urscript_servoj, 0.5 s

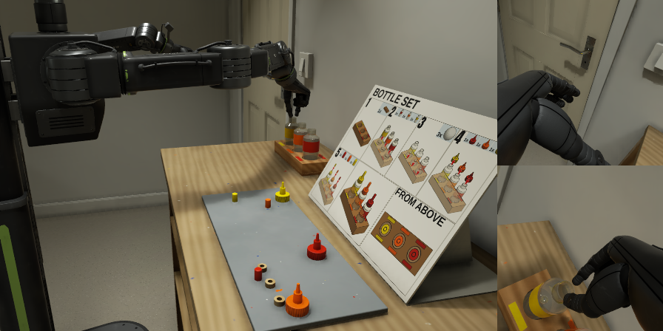R joints 92 11 -91 57 70 -59 37, 694 -15 134, 0 -1 -100, 97 26 0, 6, tips 13 26 105, 13 52 106, 6 36 57, -8 34 51, -18 34 46. L joints 107 90 -97 126 -124 50 -68, 522 332 254, 55 -57 -61, -72 -70 0, 81, tips 13 10 103, 18 -89 104, 3 -90 105, -11 -90 102, -24 -88 86. Torso joints 694. Base. Camera 3 -1088 406, 42 85 -33, 89 -45 0
servoj([1.5981, 0.1945, -1.5936, 0.9970, 1.2233, -1.0282, 0.6420]) # right
rq_move(237) # right
set_thumb([0.013, 0.026, 0.105]) # right
set_index([0.013, 0.052, 0.106]) # right
set_middle([0.006, 0.036, 0.057]) # right
set_ring([-0.008, 0.034, 0.051]) # right
set_little([-0.018, 0.034, 0.046]) # right
servoj([1.8649, 1.5672, -1.6873, 2.2018, -2.1676, 0.8733, -1.1872]) # left
rq_move(0) # left
set_thumb([0.013, 0.010, 0.103]) # left
set_index([0.018, -0.089, 0.104]) # left
set_middle([0.003, -0.090, 0.105]) # left
set_ring([-0.011, -0.090, 0.102]) # left
set_little([-0.024, -0.088, 0.086]) # left
set_torso([0.694])
set_base([0.000, 0.000, 0.0000])

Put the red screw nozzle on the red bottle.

servoj([1.6475, 0.4723, -1.5949, 1.3519, 1.2200, -1.0812, 0.7130]) # right
rq_move(165) # right
set_thumb([0.013, 0.011, 0.105]) # right
set_index([0.013, 0.068, 0.105]) # right
set_middle([0.005, 0.036, 0.062]) # right
set_ring([-0.008, 0.034, 0.055]) # right
set_little([-0.017, 0.032, 0.049]) # right
servoj([1.8672, 1.5659, -1.6851, 2.2026, -2.1653, 0.8769, -1.1875]) # left
set_torso([0.693])
